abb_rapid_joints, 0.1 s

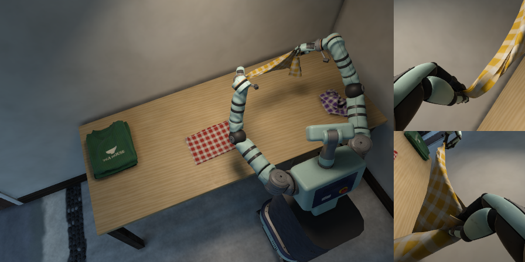R joints 106 54 -28 61 116 -95 -5, 675 -195 1226, 45 12 -88, 44 83 34, 0, tips 13 30 105, 17 40 105, 4 41 106. L joints 100 36 -4 76 79 -114 46, 675 155 1226, 39 -16 -91, -84 34 -42, 0, tips 11 -35 105, 19 -40 105, 4 -39 106. Torso joints 150. Base. Camera -220 658 2394, 50 -12 -86, -38 -92 -9
T_ROB_R: MoveAbsJ [106.1,54.3,-27.7,61.1,115.8,-94.8,-4.6], vmax, fine, tool0;
T_ROB_R: g_MoveTo 0.0;
T_ROB_R: Set_thumb [12.6,30.2,104.9];
T_ROB_R: Set_index [17.5,40.1,104.8];
T_ROB_R: Set_middle [4.2,41.0,105.7];
T_ROB_L: MoveAbsJ [99.6,35.7,-4.5,75.6,79.4,-113.9,45.6], vmax, fine, tool0;
T_ROB_L: g_MoveTo 0.0;
T_ROB_L: Set_thumb [11.0,-35.2,105.1];
T_ROB_L: Set_index [18.5,-40.1,104.8];
T_ROB_L: Set_middle [4.0,-39.2,106.1];
Set_torso [150.2];
Set_base [0.0,0.0,0.0];

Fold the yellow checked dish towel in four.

T_ROB_R: MoveAbsJ [105.9,54.4,-27.6,61.3,115.8,-94.8,-4.6], vmax, fine, tool0;
T_ROB_R: Set_thumb [16.8,62.7,88.1];
T_ROB_R: Set_index [15.2,19.8,93.4];
T_ROB_R: Set_middle [4.2,29.4,98.8];
T_ROB_L: MoveAbsJ [99.6,35.7,-4.5,75.5,79.4,-113.9,45.6], vmax, fine, tool0;
T_ROB_L: Set_thumb [16.8,-68.5,87.2];
T_ROB_L: Set_index [13.8,-18.5,92.7];
T_ROB_L: Set_middle [4.3,-27.0,98.4];
